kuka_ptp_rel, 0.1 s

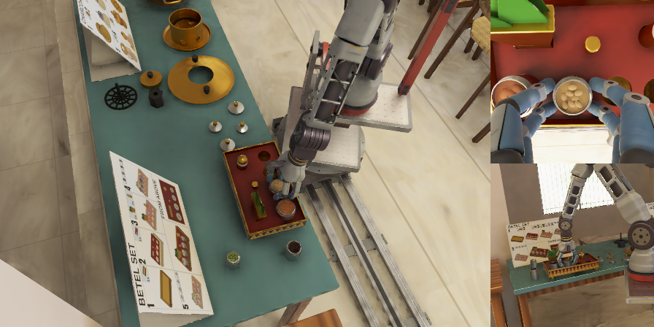R joints 22 25 129 -33 17 163, 711 -211 64, 12 -23 -97, -90 -44 -1, 45, tips 19 -30 146, 18 31 146, -18 28 146, -18 -30 146. Torso joints 380. Base. Camera 1305 -248 1105, -53 -6 -84, -17 99 3

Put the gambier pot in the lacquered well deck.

PTP_REL {A1 -0.01, A2 -0.66, A3 0.06, A4 1.05, A5 0.49, A6 -1.09}
GRIP(44.6)
SET_ring({ring_x 0.0, ring_y -1.3, ring_z 0.4})
